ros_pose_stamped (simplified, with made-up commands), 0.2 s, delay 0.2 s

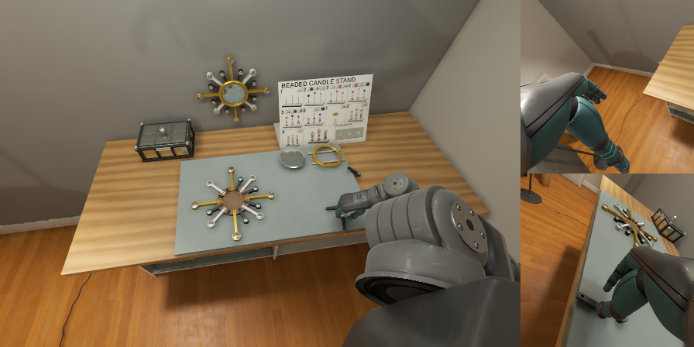R 43 -517 58, 1 0 -100, 97 25 1, 10, tips 15 29 125, 15 64 125, 6 44 74, -10 40 66. L 548 119 442, 0 0 -100, -100 0 0, 96, tips 15 12 123, 21 -106 124, 4 -106 125, -13 -107 122. Base. Head -68 54. Camera 187 -68 815, 22 -55 -81, -93 -38 0
right_pose: {position: {x: 0.0426, y: -0.5168, z: 0.0581}, orientation: {x: 0.612, y: 0.791, z: 0.005, w: 0.002}}
right_gripper: {position: 0.0101}
right_thumb: {thumb_x: 0.0153, thumb_y: 0.0288, thumb_z: 0.1247}
right_index: {index_x: 0.0155, index_y: 0.0641, index_z: 0.1252}
right_middle: {middle_x: 0.0060, middle_y: 0.0437, middle_z: 0.0742}
right_ring: {ring_x: -0.0097, ring_y: 0.0400, ring_z: 0.0655}
left_pose: {position: {x: 0.5477, y: 0.1190, z: 0.4422}, orientation: {x: 0.707, y: -0.707, z: 0.000, w: 0.001}}
left_gripper: {position: 0.0960}
left_thumb: {thumb_x: 0.0150, thumb_y: 0.0120, thumb_z: 0.1231}
left_index: {index_x: 0.0211, index_y: -0.1056, index_z: 0.1242}
left_middle: {middle_x: 0.0040, middle_y: -0.1062, middle_z: 0.1253}
left_ring: {ring_x: -0.0126, ring_y: -0.1069, ring_z: 0.1215}
base: {forward: 0.0000, left: 0.0000, turn_left: 0.000}
head: {pan: -1.184, tilt: 0.940}

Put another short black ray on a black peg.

right_pose: {position: {x: 0.0374, y: -0.5194, z: 0.0553}, orientation: {x: 0.616, y: 0.788, z: 0.002, w: 0.003}}
right_thumb: {thumb_x: 0.0152, thumb_y: 0.0294, thumb_z: 0.1247}
right_index: {index_x: 0.0153, index_y: 0.0646, index_z: 0.1252}
right_middle: {middle_x: 0.0060, middle_y: 0.0435, middle_z: 0.0742}
right_ring: {ring_x: -0.0098, ring_y: 0.0400, ring_z: 0.0648}
left_pose: {position: {x: 0.5479, y: 0.1191, z: 0.4423}, orientation: {x: 0.707, y: -0.707, z: 0.000, w: 0.000}}
base: {forward: -0.0001, left: 0.0000, turn_left: 0.000}
